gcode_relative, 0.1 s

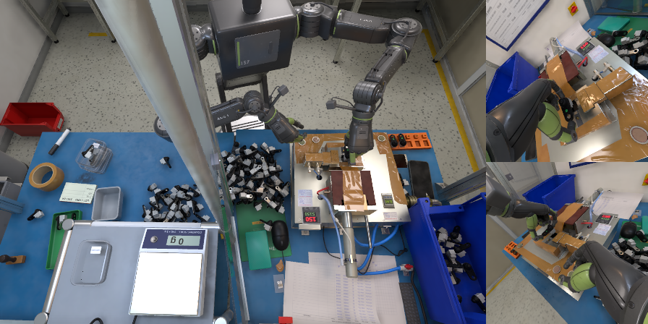R 407 90 157, -17 74 -65, 99 10 -14, 6, tips 15 32 125, 15 61 125, 6 44 74, -10 41 66, -22 39 60. L 528 213 150, -2 3 -100, -97 25 2, 34, tips 15 -13 112, 15 -79 110, 6 -44 64, -10 -42 58, -22 -41 52. Base. Camera 858 -214 1014, -41 7 -91, 24 97 -3

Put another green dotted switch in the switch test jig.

T1 G91 G1 X0.0 Y0.0 Z0.0 A0.0 B0.0 C0.0 S5.4
T2 G91 G1 X-0.8 Y0.1 Z-1.6 A1.1 B-0.7 C-0.3 S18.5
